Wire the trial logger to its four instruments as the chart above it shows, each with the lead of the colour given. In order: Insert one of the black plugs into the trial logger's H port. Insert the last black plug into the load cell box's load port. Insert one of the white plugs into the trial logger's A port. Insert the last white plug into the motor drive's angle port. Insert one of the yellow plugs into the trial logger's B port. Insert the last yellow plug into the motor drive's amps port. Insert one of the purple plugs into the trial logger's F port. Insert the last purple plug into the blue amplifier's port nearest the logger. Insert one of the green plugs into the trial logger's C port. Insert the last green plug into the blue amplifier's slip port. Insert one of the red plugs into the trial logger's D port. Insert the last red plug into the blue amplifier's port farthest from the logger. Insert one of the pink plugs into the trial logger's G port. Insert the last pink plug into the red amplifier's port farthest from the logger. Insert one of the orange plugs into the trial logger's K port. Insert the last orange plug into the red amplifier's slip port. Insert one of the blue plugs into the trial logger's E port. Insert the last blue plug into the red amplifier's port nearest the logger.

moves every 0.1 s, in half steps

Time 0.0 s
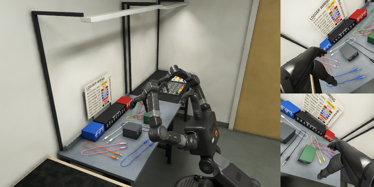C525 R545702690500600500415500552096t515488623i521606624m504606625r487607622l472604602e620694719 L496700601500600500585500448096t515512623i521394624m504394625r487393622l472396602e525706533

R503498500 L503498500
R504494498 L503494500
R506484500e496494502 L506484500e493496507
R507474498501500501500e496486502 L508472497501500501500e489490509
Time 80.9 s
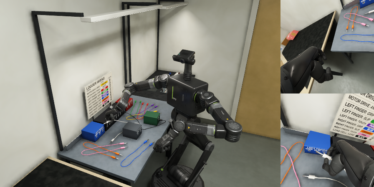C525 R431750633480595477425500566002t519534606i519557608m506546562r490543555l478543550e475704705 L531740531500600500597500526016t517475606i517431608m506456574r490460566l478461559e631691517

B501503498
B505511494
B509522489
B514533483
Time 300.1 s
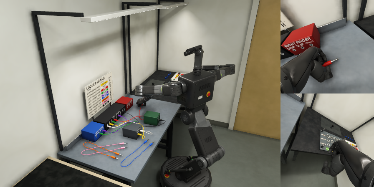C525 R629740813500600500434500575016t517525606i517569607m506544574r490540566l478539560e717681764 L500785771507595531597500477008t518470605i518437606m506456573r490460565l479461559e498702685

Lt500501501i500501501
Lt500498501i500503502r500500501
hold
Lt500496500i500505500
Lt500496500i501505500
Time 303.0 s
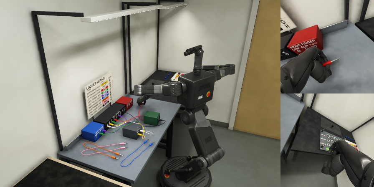C525 R629740813500600500434500575016t517525606i517569607m506544574r490540566l478539560e717681764 L500779768510595530598497479001t518465606i519443607m507455562r490457556l478458551e494699681

L495448434498488482500e466462442
L495452422497486479500e465464431
L493452418497484476500e468464422
L493454415497484476500e471470415
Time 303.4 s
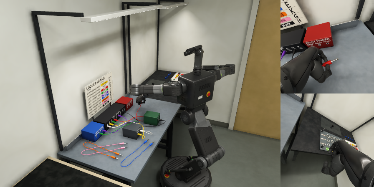C525 R629740813500600500434500575016t517525606i517569607m506544574r490540566l478539560e717681764 L499769753519593530598483488001t518465606i519443607m507455562r490457556l478458551e487691667

L493454415499484475500e477470412
L494456414499484475500
L494456414500484476500
L494454414500486476500
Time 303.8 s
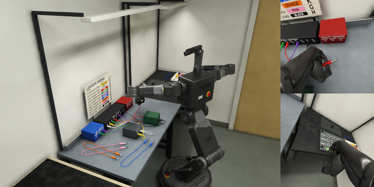C525 R629740813500600500434500575016t517525606i517569607m506544574r490540566l478539560e717681764 L498760736531589533594467500001t518465606i519443607m507455562r490457556l478458551e484686648

L494456414500486476500
L493454415501484474500
L493456415503484476500
L493456415503484476500
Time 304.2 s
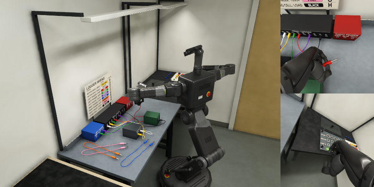C525 R629740813500600500434500575016t517525606i517569607m506544574r490540566l478539560e717681764 L498751719542582539587452509001t518465606i519443607m507455562r490457556l478458551e485683627

L490458416502486477500
L486464417502488480500
L480474417502490483500
L470482417501492487500
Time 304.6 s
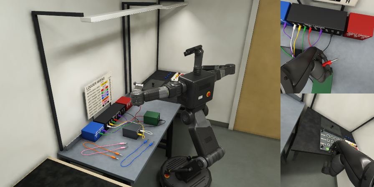C525 R629740813500600500434500575016t517525606i517569607m506544574r490540566l478539560e717681764 L496743702549575544578440516001t518465606i519443607m507455562r490457556l478458551e492681606

L462490417500494492500
L458498419500498494500
L455502419e548504438
L452504419498500496500e545506444
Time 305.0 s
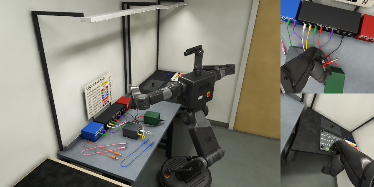C525 R629740813500600500434500575016t517525606i517569607m506544574r490540566l478539560e717681764 L487742685551573546575436517001t518465606i519443607m507455562r490457556l478458551e502681591

L452504419e541506451
L452502419e539502457
L452502419499498499500e538502464
L453504420497498497500e532500470
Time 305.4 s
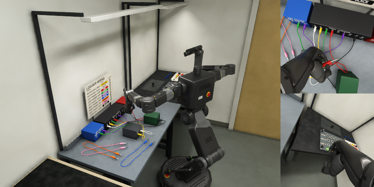C525 R629739813500600500434500575016t517525606i517569607m506544574r490540566l478539560e717681764 L478743668552572546574435518001t518465606i519443607m507455562r490457556l478458551e511682583

L452504419497498497500e528502474
L453502420498500496500e526504480
L453502420
L452504422499498499500
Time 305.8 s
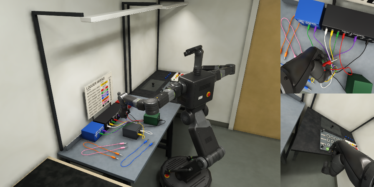C525 R629740813500600500434500575016t517525606i517569607m506544574r490540566l478539560e717681764 L469744651554571546572433519001t518465606i519443607m507455562r490457556l478458551e516682578

L449508419497492500500
L445516424494484503500
L438524425492474506500e504502496
L433534434489464512500e499504499
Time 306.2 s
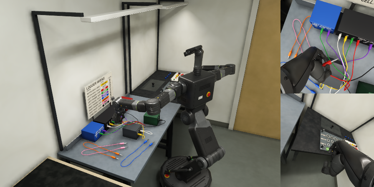C525 R629739813500600500434500575016t517525606i517569607m506544574r490540566l478539560e717681764 L457747635548573549571435528001t518465606i519443607m507455562r490457556l478458551e518682577

L429544436485454516500e497502500
L429554439484446521500
L430562443483440522500
L434568448481440524500
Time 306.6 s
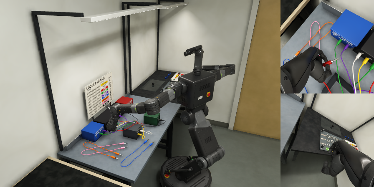C525 R629739813500600500434500575016t517525606i517569607m506544574r490540566l478539560e717681764 L444756623524581553564446554001t518465606i519443607m507455562r490457556l478458551e516682578

L437570457481442524500
L442568469484452521500
L447560482487462515500
L454546494491476510500
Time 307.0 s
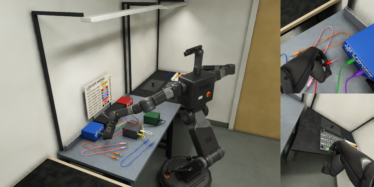C525 R629739813500600500434500575016t517525606i517569607m506544574r490540566l478539560e717681764 L429772614491589546544462582001t518465606i519443607m507455562r490457556l478458551e507681586

L465532503493486507500
L478518507
L486508506
L492502503
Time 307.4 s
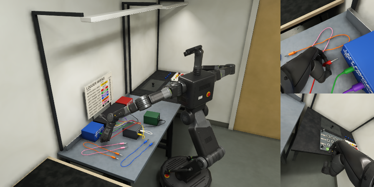C525 R629739813500600500434500575016t517525606i517569607m506544574r490540566l478539560e717681764 L423777614486589542540466585001t518465606i519443607m507455562r490457556l478458551e502682592

L497500503
hold
hold
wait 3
L500500506
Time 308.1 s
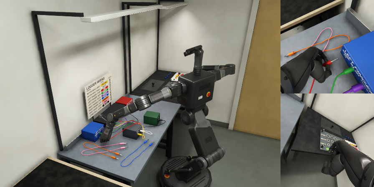C525 R629739813500600500434500575016t517525606i517569607m506544574r490540566l478539560e717681764 L423777615486589542540466585001t518465606i519443607m507455562r490457556l478458551e501682593

hold
hold
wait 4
L492498506
L483496509
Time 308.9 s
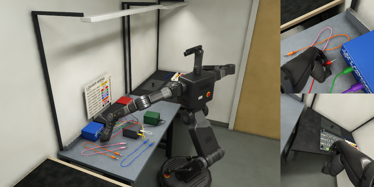C525 R629739813500600500434500575016t517525606i517569607m506544574r490540566l478539560e717681764 L422778615486589542540466585001t518465606i519443607m507455562r490457556l478458551e501682593

L479496511
L481498510
L482498508
L485498508
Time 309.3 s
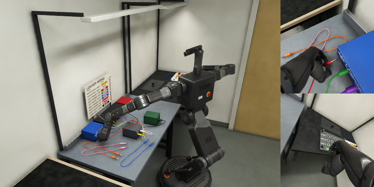C525 R629739813500600500434500575016t517525606i517569607m506544574r490540566l478539560e717681764 L419777617486589542540466585001t518465606i519443607m507455562r490457556l478458551e498683597

L485498508
L485498508
L489498506500500500500
hold
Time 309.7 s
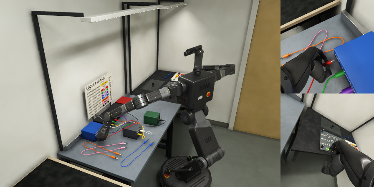C525 R629739813500600500434500575016t517525606i517569607m506544574r490540566l478539560e717681764 L416777618486589542540466585001t518465606i519443607m507455562r490457556l478458551e496684600

hold
hold
L497498503
L493498505
L488498508
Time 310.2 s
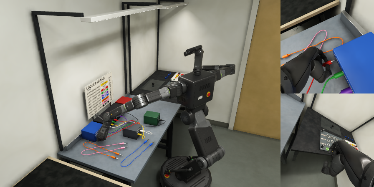C525 R629739813500600500434500575016t517525606i517569607m506544574r490540566l478539560e717681764 L415777618486589542540466585001t518465606i519443607m507455562r490457556l478458551e496684600

L482498511
L478496512
L474496514
L475498513
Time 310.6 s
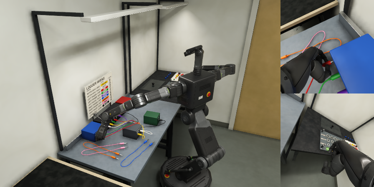C525 R630739813500600500434500575016t517525606i517569607m506544574r490540566l478539560e717681764 L412777619486590542539466586001t516465606i519443607m507455562r490457556l478458551e494685604

L472496516
L467496519
L464498519
L470498516
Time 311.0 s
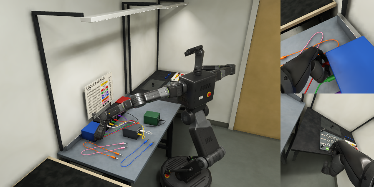C525 R630740813500600500434500575016t517525606i517569607m506544574r490540566l478539560e717681764 L409777621486590542539466586001t514465605i518443608m507455562r490457556l478458551e492686608

hold
hold
hold
hold
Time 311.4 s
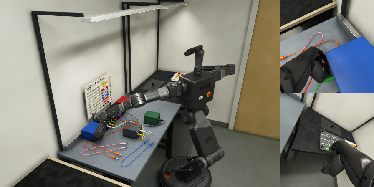C525 R630740813500600500434500575016t517525606i517569607m506544574r490540566l478539560e717681764 L409777621486590542539466586001t514465605i518443608m507455562r490457556l478458551e492686609

L496498504
L504498501
L506498500
hold
